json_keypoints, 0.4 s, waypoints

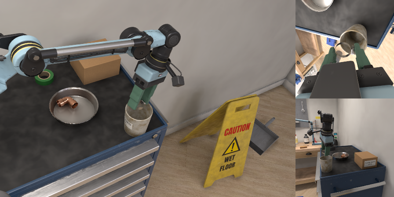R 483 -69 1093, -33 -10 -94, 90 28 -34, 50. Camera 75 -550 1784, 46 51 -73, 83 -53 16
{"arm": {"points": [522.0, -57.3, 1205.8, 451.4, -79.1, 1104.9, 514.4, -59.6, 1081.1]}}

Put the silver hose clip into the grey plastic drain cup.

{"arm": {"points": [523.6, -58.1, 1204.9, 457.2, -78.8, 1102.5, 511.1, -62.1, 1081.8]}}
